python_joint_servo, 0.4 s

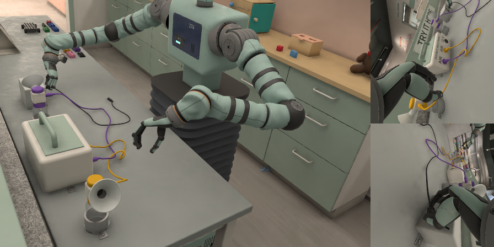R joints 29 54 -22 72 118 -75 -82, 520 -363 38, 43 0 -90, 1 100 0, 0, tips 17 31 89, 17 46 91, 6 38 53. L joints 2 67 1 120 86 -60 -8, 429 345 154, 33 8 -94, -67 72 -17, 26, tips 12 -20 105, 18 -59 105, 4 -59 105. Torso joints 316. Base. Camera 837 1027 708, -53 -68 -51, -82 56 11
right.servo_j([0.509, 0.940, -0.383, 1.251, 2.065, -1.310, -1.431])
right.gripper.move(0.000)
right.move_thumb(0.017, 0.031, 0.089)
right.move_index(0.017, 0.046, 0.091)
right.move_middle(0.006, 0.038, 0.053)
left.servo_j([0.028, 1.162, 0.011, 2.092, 1.498, -1.042, -0.136])
left.gripper.move(0.026)
left.move_thumb(0.012, -0.020, 0.105)
left.move_index(0.018, -0.059, 0.105)
left.move_middle(0.004, -0.059, 0.105)
torso.move(0.316)
base.move(0.000, 0.000, 0.000)

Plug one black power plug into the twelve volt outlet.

right.servo_j([0.484, 0.952, -0.375, 1.286, 2.062, -1.296, -1.422])
right.move_thumb(0.015, 0.029, 0.090)
right.move_index(0.016, 0.046, 0.090)
right.move_middle(0.006, 0.037, 0.056)
base.move(0.000, 0.000, 0.001)
